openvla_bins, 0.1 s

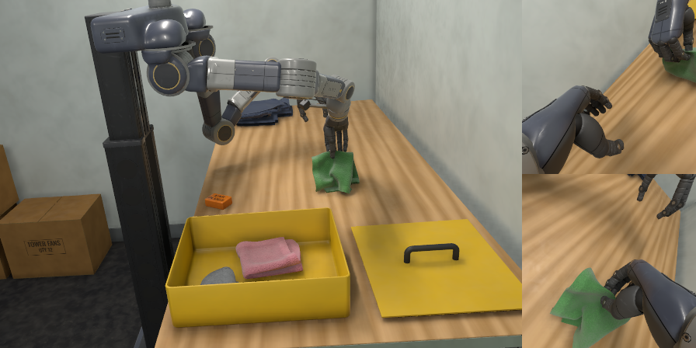R 228 -63 1540, 8 98 18, -2 -18 98, 4, tips 16 40 123, 21 59 125, 4 59 125, -13 54 122, -28 56 109. L 198 -211 1753, 32 91 27, -88 18 44, 60, tips 15 -10 124, 21 -84 125, 4 -84 125, -12 -85 121, -28 -87 110. Base. Camera 639, -8 -92 -38

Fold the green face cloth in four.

128 130 133 125 128 127 0 128 128 128 128 128 128 128 128 128 128 128 128 128 128 128 128 128 128 128 128 128 158 128 128 128 128 128 128 128 128 128 128 128 128 128 128 128 128 128 128
